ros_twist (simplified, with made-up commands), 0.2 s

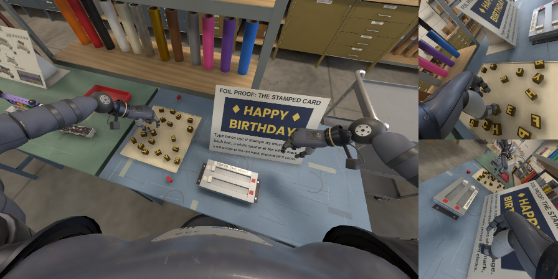R 400 -300 133, 1 5 -100, 34 94 5, 21, tips 15 22 125, 15 72 126, 7 43 74, -10 40 66, -21 39 59. L 535 276 89, -1 -6 -100, -47 88 -5, 18, tips 15 -23 124, 16 -70 126, 7 -43 74, -10 -40 66, -22 -39 60. Base. Camera 118 3 676, 52 2 -85, 3 -100 0

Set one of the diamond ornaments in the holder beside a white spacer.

right_twist: {linear: {x: 0.000, y: 0.000, z: 0.000}, angular: {x: 0.00, y: 0.00, z: 0.00}}
right_gripper: {position: 0.021}
right_thumb: {thumb_x: 0.000, thumb_y: 0.000, thumb_z: 0.000}
right_index: {index_x: 0.000, index_y: 0.000, index_z: 0.000}
right_middle: {middle_x: 0.000, middle_y: 0.000, middle_z: 0.000}
right_ring: {ring_x: 0.000, ring_y: 0.000, ring_z: 0.000}
right_little: {little_x: 0.000, little_y: 0.000, little_z: 0.000}
left_twist: {linear: {x: 0.067, y: 0.082, z: -0.072}, angular: {x: 0.02, y: -0.10, z: -0.25}}
left_gripper: {position: 0.018}
left_thumb: {thumb_x: 0.000, thumb_y: 0.000, thumb_z: 0.000}
left_index: {index_x: 0.000, index_y: 0.000, index_z: 0.000}
left_middle: {middle_x: 0.000, middle_y: 0.000, middle_z: 0.000}
left_ring: {ring_x: 0.000, ring_y: 0.000, ring_z: 0.000}
left_little: {little_x: 0.000, little_y: 0.000, little_z: 0.000}
cmd_vel: {linear: {x: 0.000, y: 0.000}, angular: {z: 0.00}}
